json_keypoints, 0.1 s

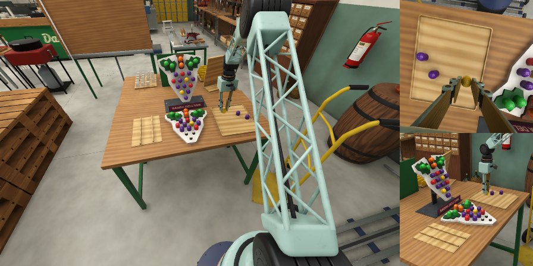R 951 -214 915, 1 0 -100, 0 100 0, 33. Camera 60 191 1591, 69 -17 -70, -23 -97 0
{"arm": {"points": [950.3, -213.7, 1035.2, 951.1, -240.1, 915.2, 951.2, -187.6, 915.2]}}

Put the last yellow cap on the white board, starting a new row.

{"arm": {"points": [932.2, -169.1, 1050.2, 932.1, -179.1, 930.2, 932.1, -159.0, 930.2]}}
